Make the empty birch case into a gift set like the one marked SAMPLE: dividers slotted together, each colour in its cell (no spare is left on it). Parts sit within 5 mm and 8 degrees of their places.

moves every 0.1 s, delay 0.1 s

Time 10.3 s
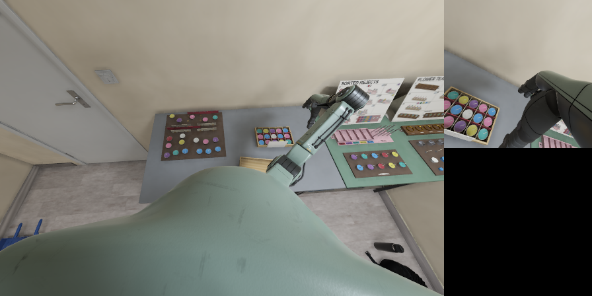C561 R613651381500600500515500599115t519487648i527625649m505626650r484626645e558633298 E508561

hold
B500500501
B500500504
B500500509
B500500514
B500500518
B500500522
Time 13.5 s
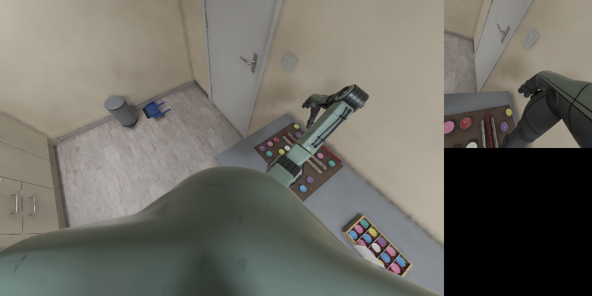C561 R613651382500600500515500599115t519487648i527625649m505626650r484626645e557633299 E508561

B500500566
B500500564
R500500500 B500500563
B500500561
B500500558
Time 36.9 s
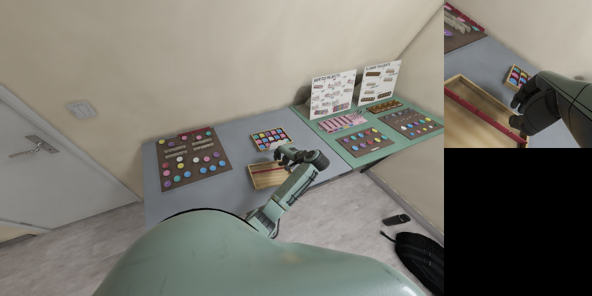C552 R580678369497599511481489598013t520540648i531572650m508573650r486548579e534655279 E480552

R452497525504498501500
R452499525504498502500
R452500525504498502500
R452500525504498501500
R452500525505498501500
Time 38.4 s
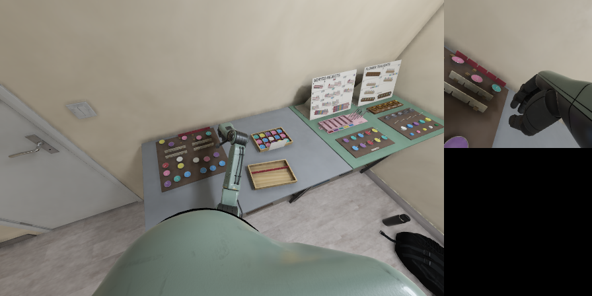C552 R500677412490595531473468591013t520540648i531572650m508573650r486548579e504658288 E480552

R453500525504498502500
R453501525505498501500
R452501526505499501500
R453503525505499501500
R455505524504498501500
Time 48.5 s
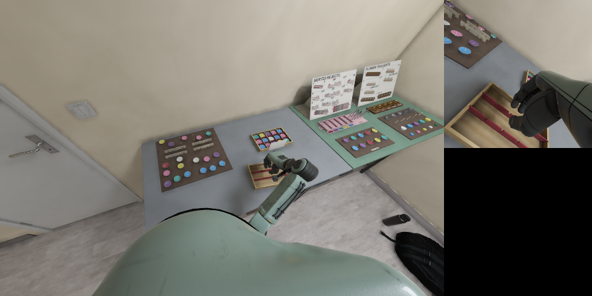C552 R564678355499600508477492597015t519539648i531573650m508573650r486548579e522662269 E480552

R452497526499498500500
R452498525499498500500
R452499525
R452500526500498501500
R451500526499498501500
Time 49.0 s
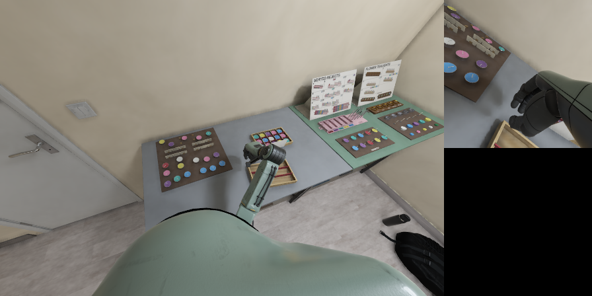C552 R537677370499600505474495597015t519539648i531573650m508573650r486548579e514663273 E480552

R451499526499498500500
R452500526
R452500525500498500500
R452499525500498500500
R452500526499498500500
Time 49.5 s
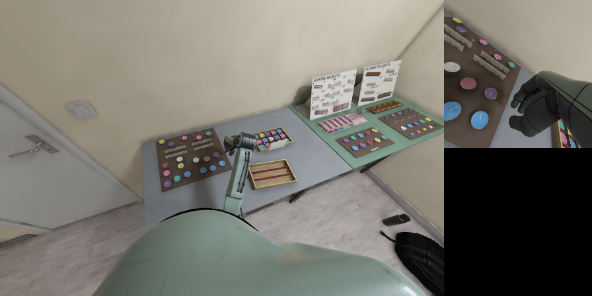C552 R510677384500600503471497596015t519539648i531573650m508573650r486548579e506661281 E480552

R452500526500498500500
R452501526500498500500
R453502525500498500500
R455504524500498500500
R461506521500499501500
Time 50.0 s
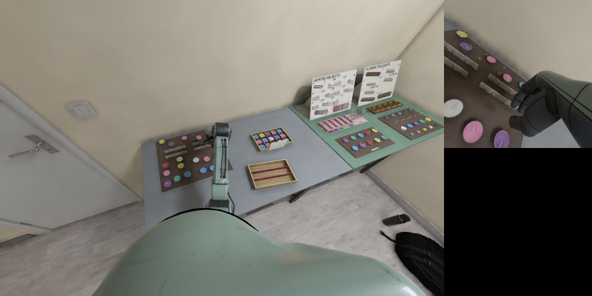C552 R481678400501600500467500594015t519539648i531573650m508573650r486548579e496655294 E480552

R469508516500499501500
R481509510
R491509505
R498505502
hold
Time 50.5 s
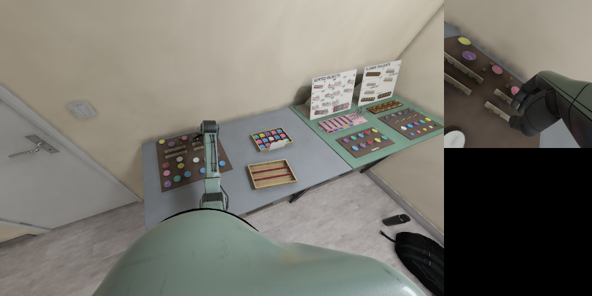C552 R471682405500600500466500594015t519539648i531573650m508573650r486548579e492653297 E480552

R501500500
hold
R500501500
R500504500500499500500
R500509500
R500514500
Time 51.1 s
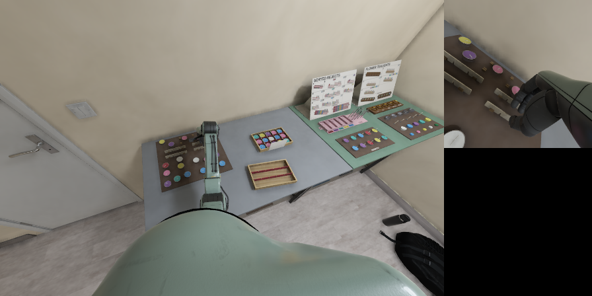C552 R471683405500600500465500594015t519539648i531573650m508573650r486548579e493654297 E480552

R500516499m500498500
R500514499500500499500t500504501i500496501m500495500
R500509500m500495500
R500504500t500504500i500495500m500495500
Rt500506500i500494500m500495500
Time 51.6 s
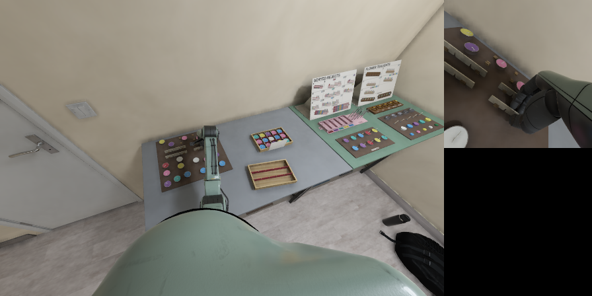C552 R471690405501600500465500594008t519542649i531570651m508569650r486548579e493655295 E480552

Rt500506500i500493500m500495500
Rm500495500
Rt500501499i499497499m500499499
Rt501507497i499496498m500497498r500500499
R500499500t501513495i498494497m500495497r500500497
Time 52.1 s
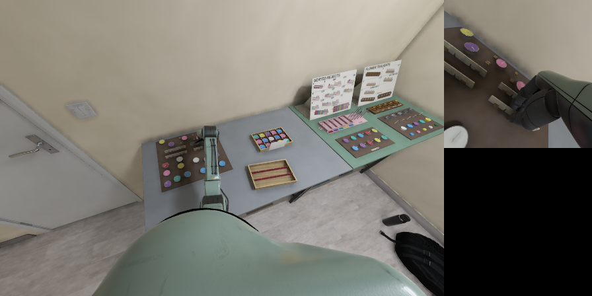C552 R471690405501600500465500594000t519545649i531564651m508564650r486548579e493655295 E480552

R500495500t502517494i498493497m499493496r500500496
R500489500t502515495
R500480500r500500497
R502473499m500494497r500500497
R509476496500505500500i499492497r500500497
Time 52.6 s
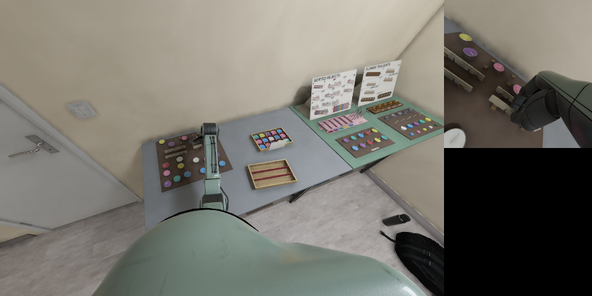C552 R471683405501600500465500594000t519547648i530564650m508563649r486548574e492654296 E480552

R518483493500510500500r500501497
R530489489500513500500r500501497
R538492485500516500500
R543495483500518500500i498493497r500501497
R544498483500518499500
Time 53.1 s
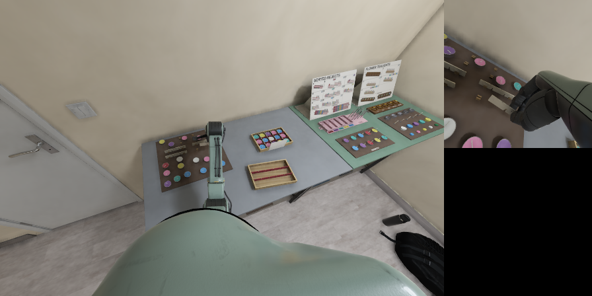C552 R486676399500600501488499599000t520547648i531563650m509564649r486549570e495656293 E480552

R544500483500518499500
R544500483500518499500r500502499
R544500482500518499500
R544500482500518499500
R544501483500518499500
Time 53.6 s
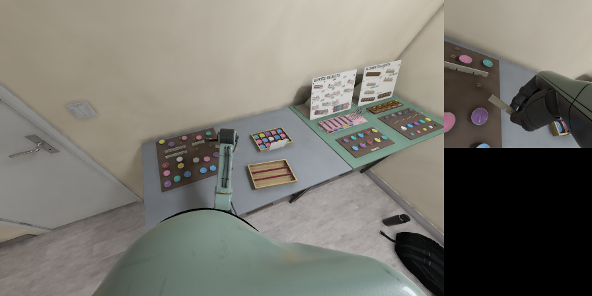C552 R511675389501600502522498597000t520547648i531563650m509564649r486552568e500660284 E480552

R544501483500519499500
R545501483500519499500
R545500483500518499500
R545500483500518498500
R544501483500518498500
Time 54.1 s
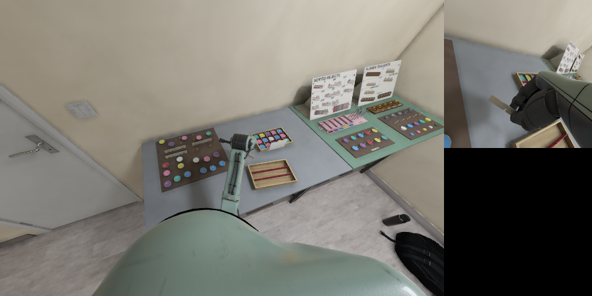C552 R535675380502600502555497584000t520547648i531563650m509564649r486552568e504662278 E480552

R544501483500518499500
R544500483500518499500
R544500483500518499500
R544501483500519499500
R544502483500519499500
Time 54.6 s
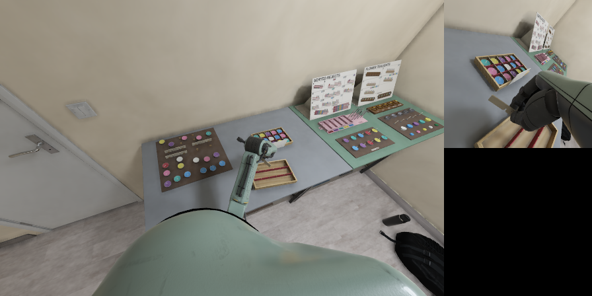C552 R560675370503600502580496560000t520547648i531563650m509564649r486552568e509662277 E480552

R544502483500518499500
R543503483500518499500
R541506484500517499500
R535509487500515498500
R526510490500512498500
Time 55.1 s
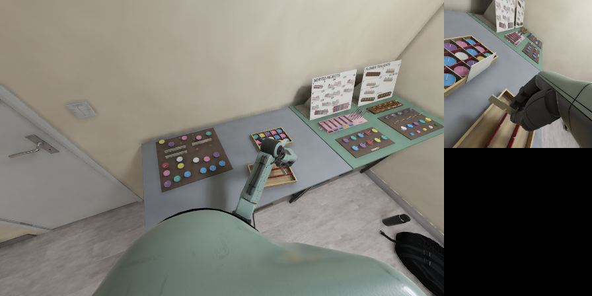C552 R583678360504600501595496529000t520547648i531563650m509564649r486552568e515660279 E480552

R515510494500508499500
R507510497500505499500
hold
R500502500
R500500501500500500500
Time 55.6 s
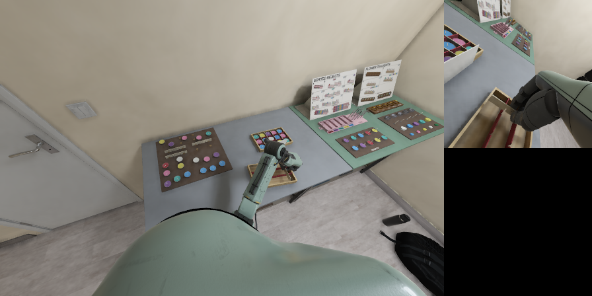C552 R590682358506600501598494519000t520547648i531563650m509564649r486552568e517660279 E480552

hold
R500500500
R499502499500501500500
R499504499500502499500
R499505499
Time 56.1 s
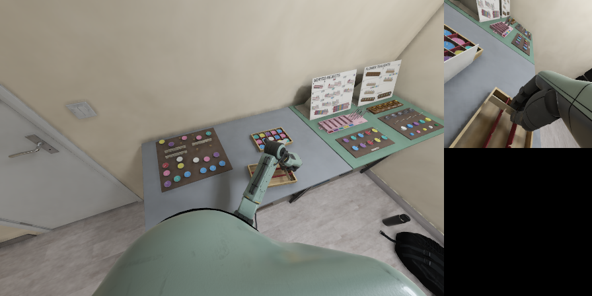C552 R589683358506600501598494517000t520547648i531563650m509564649r486552568e517660279 E480552

R500505499
R500506500
R500506500
R500505500
R500505500
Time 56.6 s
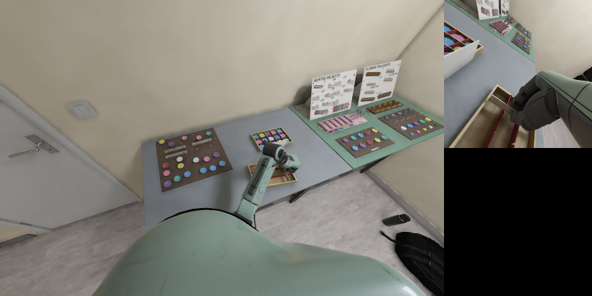C552 R589686358506600501598494517000t520547648i531563650m509564649r486552568e516660278 E480552

R500505500
R500506500
R500506500
R500505500
R500505500
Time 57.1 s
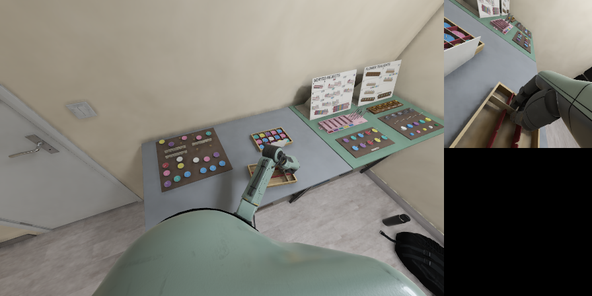C552 R590689358506600501598494517000t520547648i531563650m509564649r486552568e516661277 E480552

R500506500t502515495i498494498m499493497
hold
R499502499
hold
R500500500
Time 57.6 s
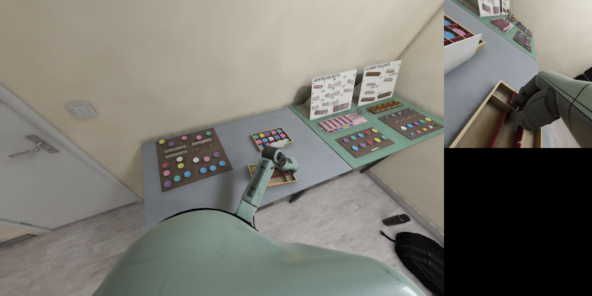C552 R589691358507600501598493517000t520548648i531564650m508564650r486552568e515661277 E480552

Rt502513495
Rt501506498i499497499m500497498
Rt501500500i500501500m500501500
Rt500499500
Ri500501500m500501500
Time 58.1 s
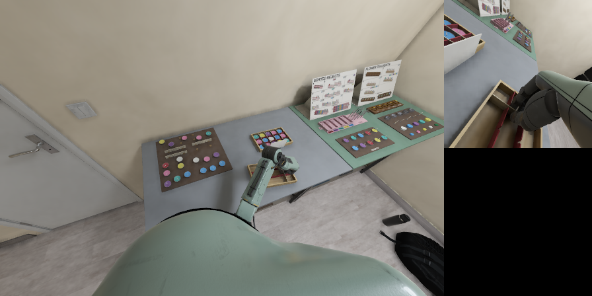C552 R590691358507600501598493517000t520547648i531565650m508565650r486552568e515661277 E480552

R500500500t500499500i500501500m500501500
Rt500499500i500502500m500502500
Rt500495500i500506500m500506500r500499501
Rt500493500i500507500m500507500r500498506
hold
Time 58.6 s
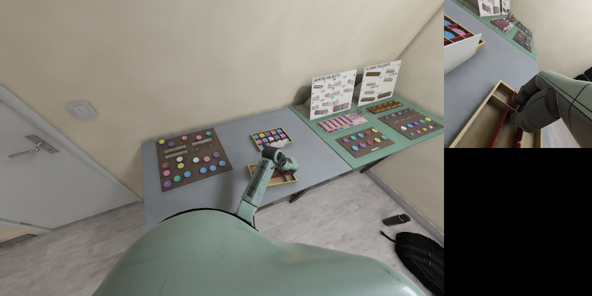C552 R590691358507600501598493517007t520543648i531569650m508569650r486551568e515661277 E480552

Rt500497500r500499506
Rr500499506
Rr500499506
Rr500499504
R500499500
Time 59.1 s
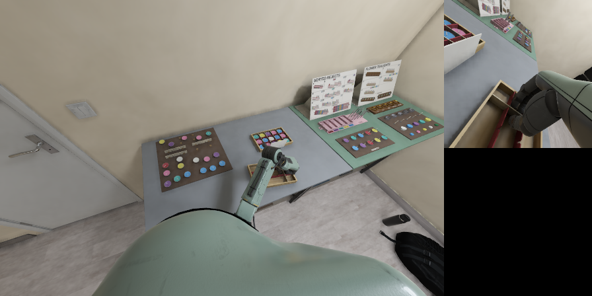C552 R590691358507600501598493517015t520539648i531573650m508573650r487549578e515661277 E480552

R500496500
R500491500
R498484501500499500500
R496476502499496500500
R486475506499492501500
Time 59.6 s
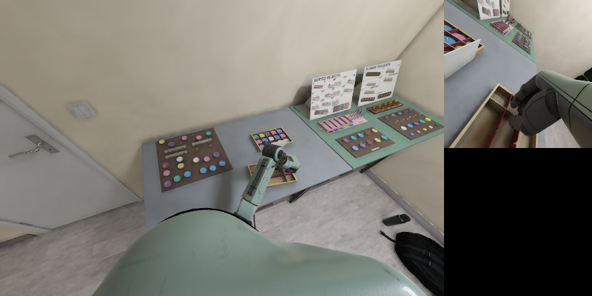C552 R589686358507600501598493518015t520539648i531573650m508573650r487548579e516661278 E480552

R473479513500487501500
R462486518500484500500
R456491520499482500500
R453495522499481501500
R453498522499481502500
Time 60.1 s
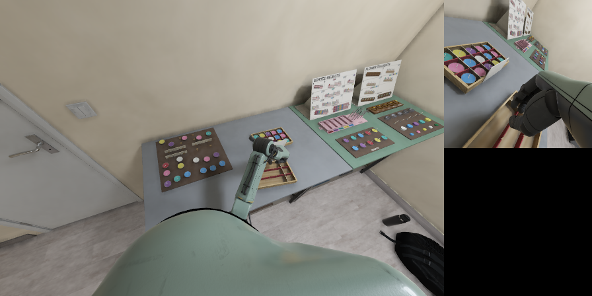C552 R571677367506600501589494545015t520539648i531573650m508573650r487548579e512661279 E480552

R453500521499481502500
R453500521500481501500
R453500522500481501500
R453500522500481501500
R453500523500481502500
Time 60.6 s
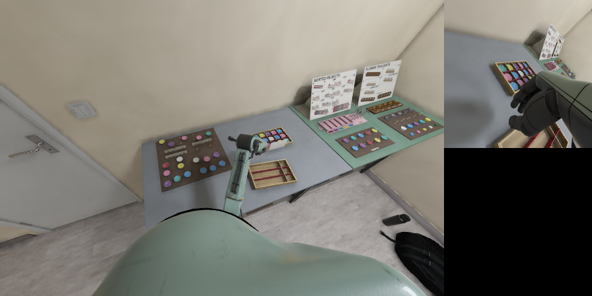C552 R544676379505600501567496574015t520539648i531573650m508573650r487548579e506662279 E480552

R453500523499481502500
R453500522499481501500
R453500522500481501500
R453499522500481502500
R454500522500481502500
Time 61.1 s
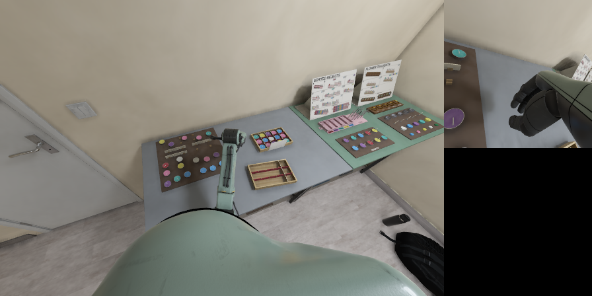C552 R518676391503600501536498593015t520539648i531573650m508573650r487548579e502660284 E480552

R454500522500482501500
R453500523500482501500
R453500523500481502500
R453501522500481502500
R454502522500481501500
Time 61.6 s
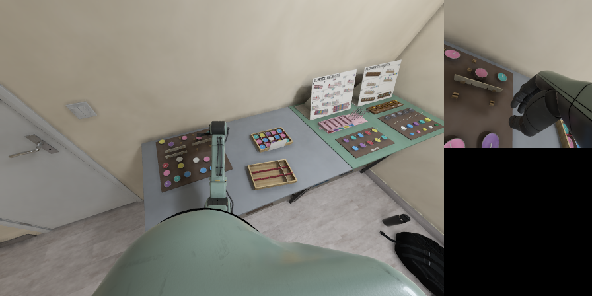C552 R492676403501600500501500600015t520539648i531573650m508573650r487548579e497656294 E480552

R455503522500482501500
R459505520500484502500
R466508516500486502500
R477509511500489501500
R488509506501493501500
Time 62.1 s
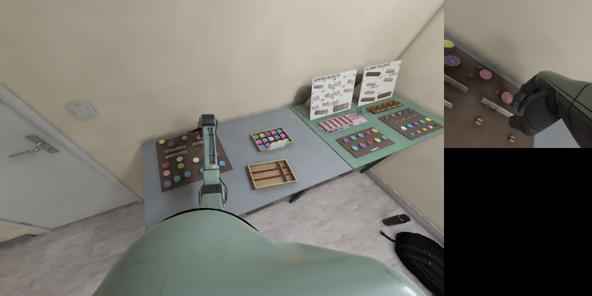C552 R470679413500600499470501595015t520539648i531573650m508573650r487548579e491649304 E480552

R495507503501497501500
R499503501
hold
hold
R500504500
R499510500500499500500
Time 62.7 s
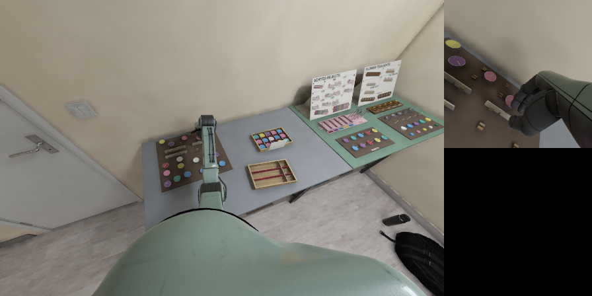C552 R468682415500600500466500594015t520539648i531573650m508573650r487548579e491648306 E480552

R499515500
R499517500t500501500i500497499m500498500
R500514500t500504500i500493499m500495500
R500509500i500494500
R500504501501500500500t500504500i500496500m500495500
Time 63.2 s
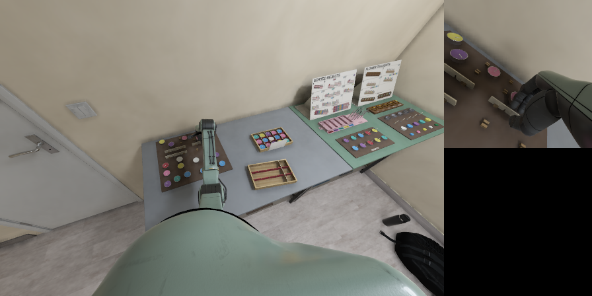C552 R467689415500600499465500594012t520540648i531571650m508571650r487548579e491649304 E480552

R499502501t500504500i500495500m500495500
Rt500504500i500495500m500495500
Rt500504500i500495500m500495500
Rt499500500i499499500m500499500
Rt500505498i499497498m499498498
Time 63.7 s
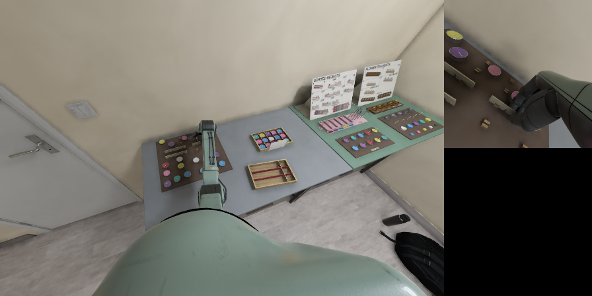C552 R467690415500600500465500594000t520545649i531564651m509564650r487548579e491649304 E480552

R500499500t501511496i498495497m499495497r500500497
R500495500t502515494i498493497m499493496
R500489500t502514495r500500496
R500480500r500500497
R502473500500501500500r500500497
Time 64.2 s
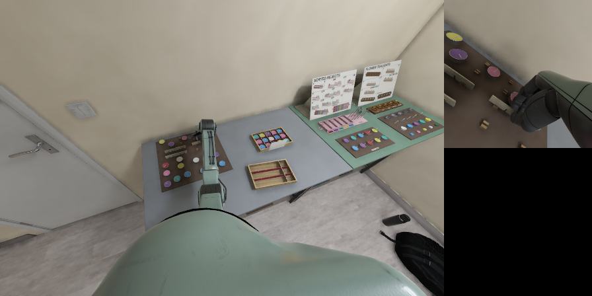C552 R467688415500600500465500594000t520547648i530563650m508563649r487548576e491648305 E480552

R509475496500505500500r500500497
R517482491500509500500r500501497
R527489485500513499500
R536492480500516499500t501512496r500501497
R541495478500518500500
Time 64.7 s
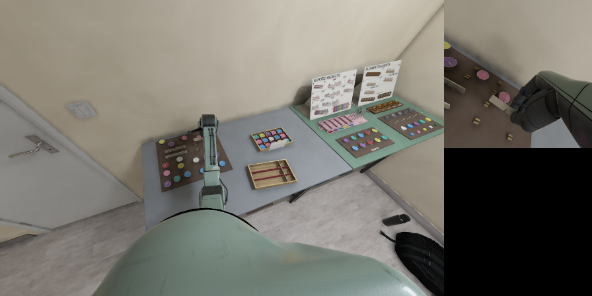C552 R474677411500600501478499597000t520547648i530563650m508563649r487549572e492650302 E480552

R541498478500518500500i499493497r500501497
R541499478500518499500
R542500478500518499500
R542501478499519499500t501513496r500501499
R542501478499519499500
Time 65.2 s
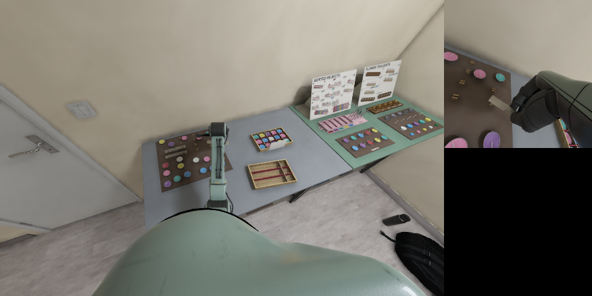C552 R497675399501600503512497599000t519547648i531563649m508563649r486551568e497657290 E480552

R542500478500518499500
R542500478500518499500
R541500478500518499500
R542501478500519498500
R542501478500519498500
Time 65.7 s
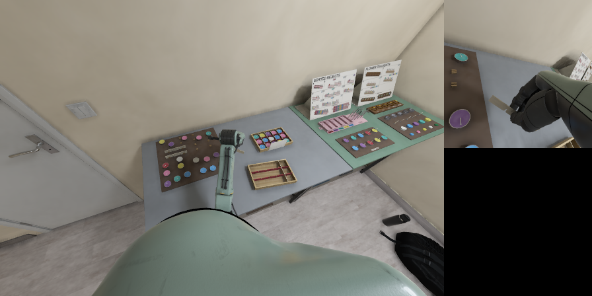C552 R520675387502600503545497589000t519547648i531563649m508563649r486551567e501661282 E480552

R542500478500518499500
R542500478500518499500
R542501478499518499500
R542501478500518499500
R542500478500519499500
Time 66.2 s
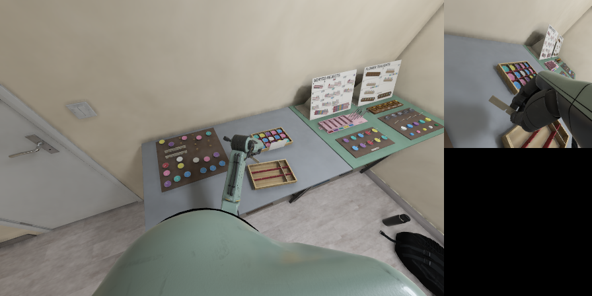C552 R543675374503600502573496568000t519547648i531563649m508563649r486551567e504662277 E480552

R541501478500519499500
R541502478500518499500
R541504478500518499500
R539506480500517499500
R533509483500515499500
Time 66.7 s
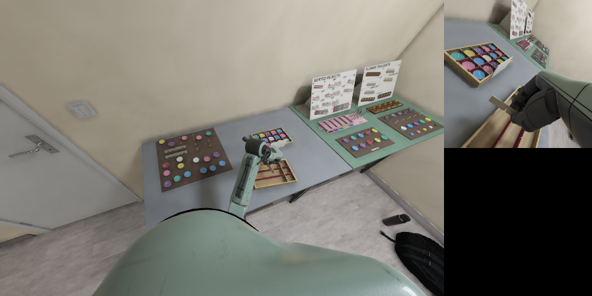C552 R566676362505600502592495538000t519547648i531563649m508563649r486551567e509663276 E480552

R525510487500512499500
R515511492499509499500
R507509496499505499500
R502506499500502499500
R500502500500501499500
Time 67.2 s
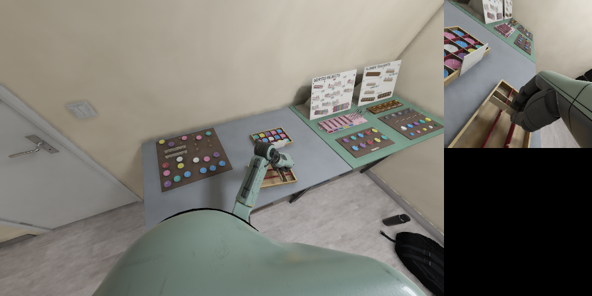C552 R578681356505600501598495519000t519547648i531563649m508563649r486551567e512662275 E480552

R500500500
hold
hold
R500502500
R500505500501500499500
R500506501
